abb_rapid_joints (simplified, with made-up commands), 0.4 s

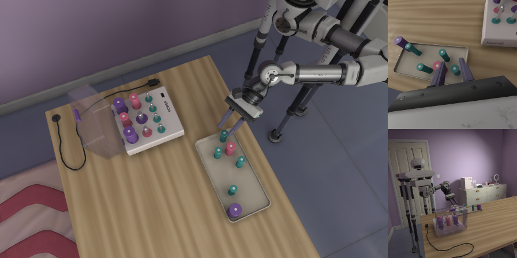R joints -95 101 82 140 117 56 -59, 689 125 99, 75 1 -66, 1 -100 -1, 32. Torso joints 554. Base. Camera 1021 330 959, -27 -29 -92, -73 68 0
MoveAbsJ [-94.9,101.2,81.6,139.7,116.9,56.4,-59.2], v10, fine, tool0;
g_MoveTo 32.3;
Set_torso [553.8];
Set_base [0.0,0.0,0.0];

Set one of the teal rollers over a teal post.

MoveAbsJ [-94.1,97.6,87.2,140.2,124.3,56.2,-60.7], v100, fine, tool0;
